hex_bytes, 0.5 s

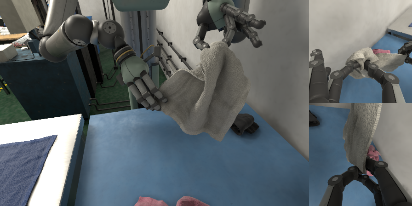R 2 282 353, 55 68 -49, -21 -45 -87, 0, tips 0 -4 144, 23 -7 142, 0 13 149, -23 -9 141. L 141 132 368, -12 50 -86, -78 49 39, 2, tips 0 15 144, 23 -89 140, 0 -5 146, -23 -77 145. Base. Camera 1378, -1 62 78, 100 2 0

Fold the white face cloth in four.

73A8FF69D76371C634FFF80080080080080080080080080080080080076A83E81278976AAA0FFF800800800800800800800800800800800800800800800
